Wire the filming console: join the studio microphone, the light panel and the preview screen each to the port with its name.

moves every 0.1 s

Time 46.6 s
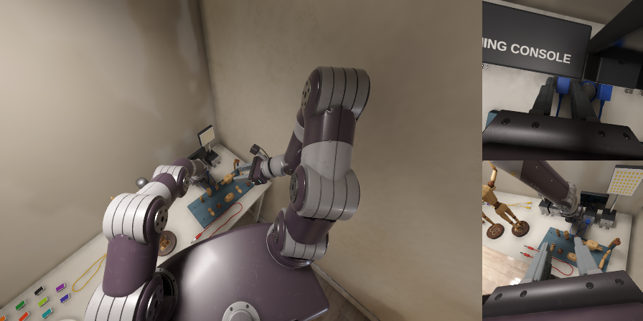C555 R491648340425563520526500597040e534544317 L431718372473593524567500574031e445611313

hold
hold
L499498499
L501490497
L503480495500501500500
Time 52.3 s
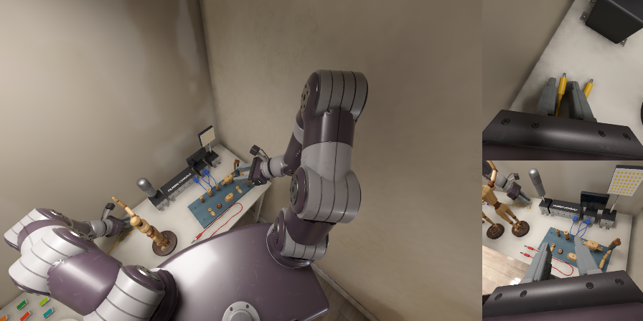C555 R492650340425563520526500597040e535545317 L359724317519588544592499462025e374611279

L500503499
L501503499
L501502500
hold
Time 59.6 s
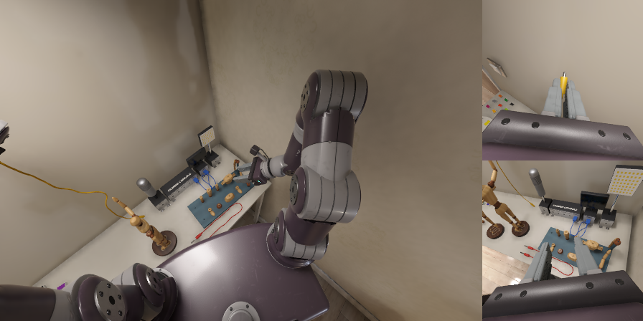C555 R491650340425563520526500597040e535545317 L351569311415545527531501595011e442528243

L522502524500499512500e493499508
L532504529500498513500e492499514
L543508529499496508500e493500520
L551513525498492500500e496502525
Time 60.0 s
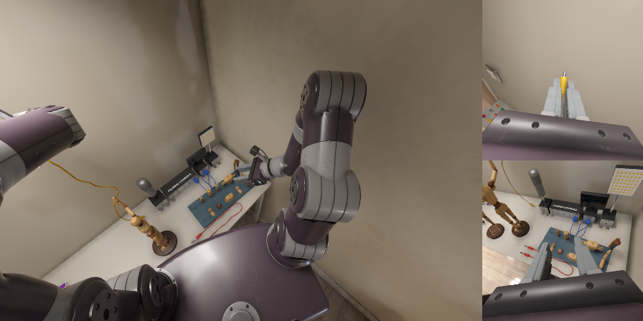C555 R491650340425563520526500597040e535546318 L364571323408531524527506596011e440528249

L556517516497488490500e500502527
L559521508496485482500
L559527504496482478500
R501499498 L556532503496479478500
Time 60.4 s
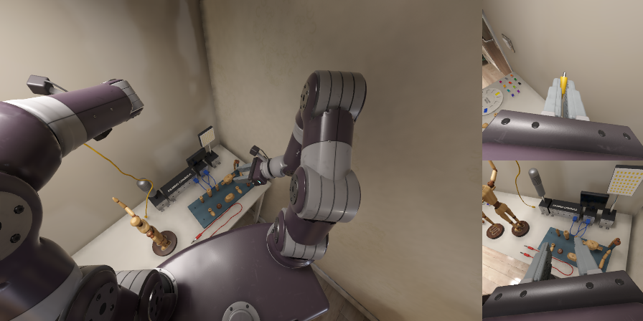C555 R491650340425563520526500597040e534546318 L388580328413549503508507600011e441530261

R506500495500500499500 L547539503497475481500
R512501491 L537545503497472484500
R518502486500499498500 L525550503497470489500
R522503483e516499488 L515552502496470493500
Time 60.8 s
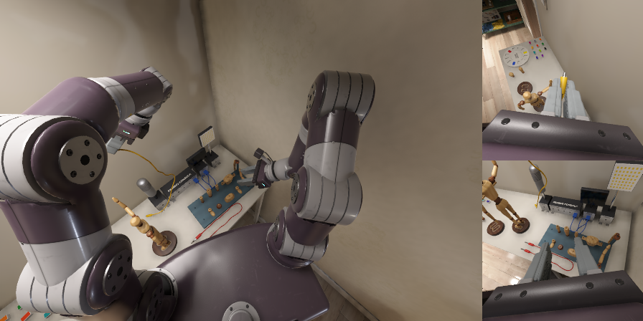C555 R496651337426564520526500597040e538545316 L404597330431566470471512595011e442537282

R520503484499500498500e514501487 L508555502496470496500e492537554
R515502487 L504557503497471499500e489540551
R508500493 L502559507499476500500e489542546
R502501497500499499500 L503561510500482500500e491545538
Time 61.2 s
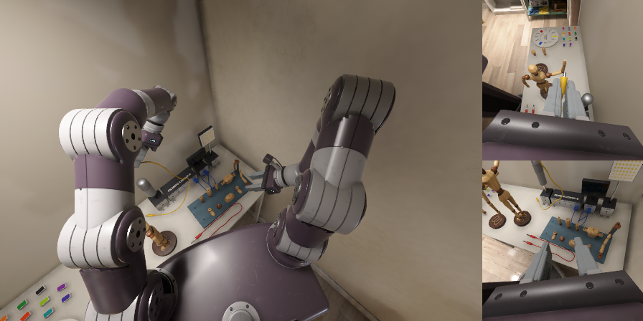C555 R503651332427565519526500597040e543545312 L406621332450565442435517575011e439554304

L504560513501489501500e495543532
R500499498 L505559516503496501500e500541527
L506559519505503501500e506538521
L507559522506510501500e511536517
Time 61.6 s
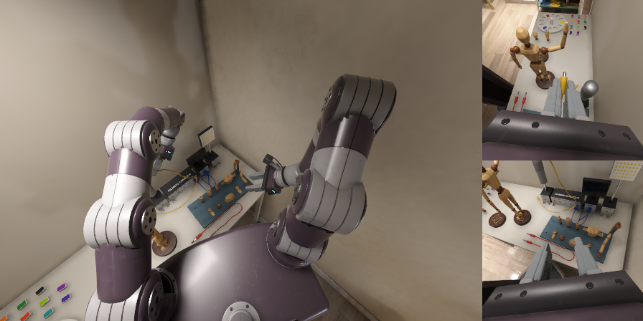C555 R503651332427566519525500597040e543545312 L409646339454565440429514569011e439572315

L509558524507514501500e514535514
L510556526508517501500e517534512
R499499499 L513554528508520501500e520533509
L518552531508523501500
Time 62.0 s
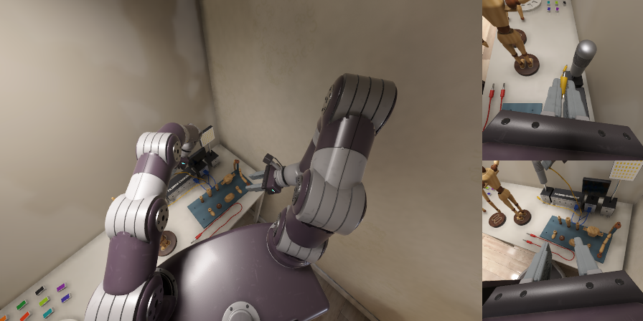C555 R503651332427566519525500597040e543545312 L413670350440568457446505584011e446587321

L525547534508526500500
L531542536508529499500
L537535537508531499500
L540529536507532499500
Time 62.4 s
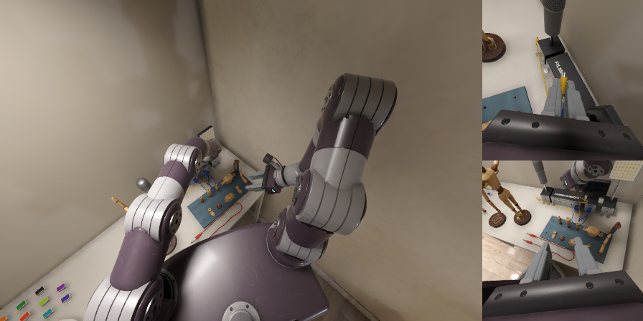C555 R503651332427566519525500597040e542545311 L425688365429570490482496598011e457600321

L542525536507532498500
L543523536507532497500
L544523536506532496500
L543524535505531493500
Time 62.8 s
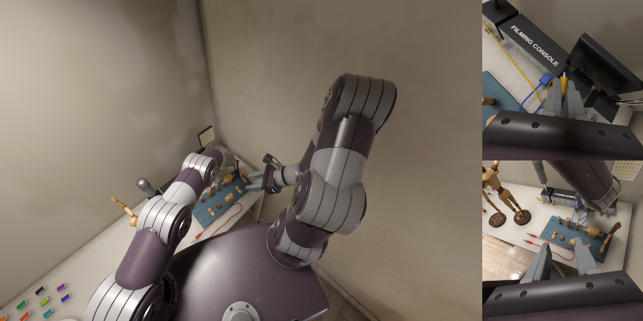C555 R503651332427566519525500597040e542545312 L442699380435571527526488596011e466608319

L540527533503530488500
L537528531501528484500
L532526529500525482500
L527524525499522483500
